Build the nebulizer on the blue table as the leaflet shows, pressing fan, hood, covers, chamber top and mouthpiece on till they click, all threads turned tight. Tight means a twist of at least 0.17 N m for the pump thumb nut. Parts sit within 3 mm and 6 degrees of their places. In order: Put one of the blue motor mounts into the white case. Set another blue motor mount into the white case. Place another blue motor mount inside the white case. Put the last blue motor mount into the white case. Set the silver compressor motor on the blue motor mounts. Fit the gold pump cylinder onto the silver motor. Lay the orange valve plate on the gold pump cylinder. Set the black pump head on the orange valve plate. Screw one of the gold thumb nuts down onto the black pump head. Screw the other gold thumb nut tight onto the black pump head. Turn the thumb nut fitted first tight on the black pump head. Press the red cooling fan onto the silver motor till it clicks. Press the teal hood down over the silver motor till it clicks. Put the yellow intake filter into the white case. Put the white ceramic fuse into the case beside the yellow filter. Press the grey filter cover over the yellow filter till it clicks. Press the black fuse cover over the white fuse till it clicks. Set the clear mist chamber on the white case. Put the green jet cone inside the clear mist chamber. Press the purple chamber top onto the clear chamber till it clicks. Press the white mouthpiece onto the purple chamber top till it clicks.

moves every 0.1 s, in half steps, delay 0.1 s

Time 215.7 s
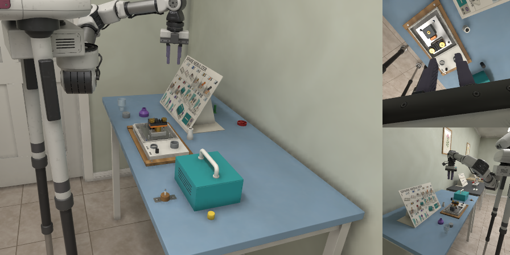C524 R491580591500600500600500506030e406544609

B556533500
B558534500
B558534500
B556533500
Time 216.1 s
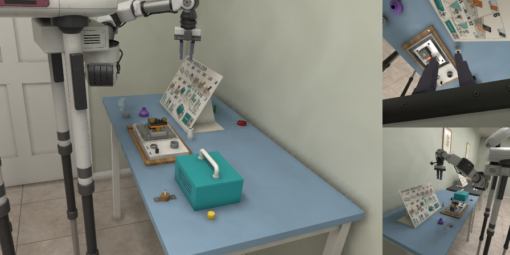C524 R504581616500600500600500506030e419544634

B552530500
B546527500
B539523500
B530518500
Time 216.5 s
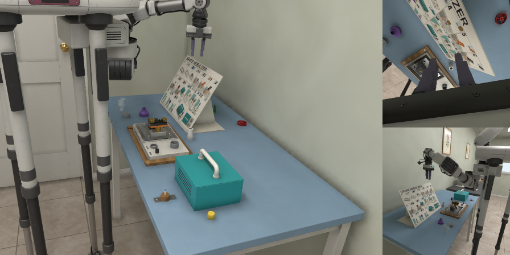C524 R515581637500600500600500506030e430544655

B520512500
B510506500
hold
hold
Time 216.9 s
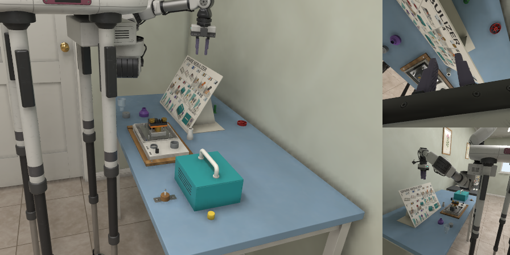C524 R518581642500600500600500506030e433544661

hold
hold
R528492496500506500500
R556482489503514501500
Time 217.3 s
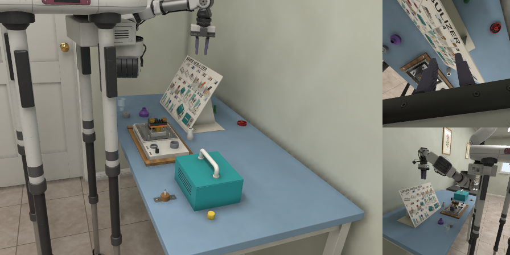C524 R519580642500600500600500504030e435544660

R584474483504522500500
R601474480504526500500
R610476480506528499500
R610482480506528499538
